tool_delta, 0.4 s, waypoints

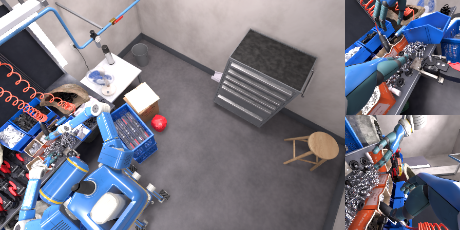R -959 1379 461, -64 71 29, -64 -28 -71, 57, tips 15 10 125, 21 83 125, 5 83 125. L -944 1487 261, 14 99 4, 48 -4 -88, 36, tips 69 -87 87, 32 -133 107, 6 -143 113. Base. Camera 1559, -1 91 42, 100 1 0

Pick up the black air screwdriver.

R426522597515511516499t500500499i500500500m500500500 L499500500500500500499i500500499m500501501 B500500500
